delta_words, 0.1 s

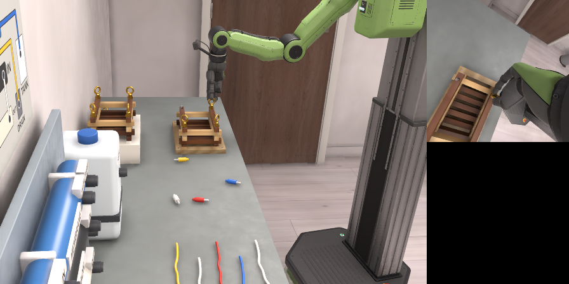R 20 657 1743, -3 82 -57, 1 57 82, 8, tips 12 34 124, 22 55 125, -1 59 125, -10 40 66. Base. Camera 784, 2 43 90, 100 -5 0

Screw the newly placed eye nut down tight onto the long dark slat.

R right 1 down 4 near 2 tipaway 0 open 6t500497500i500505500m499504500r500500500
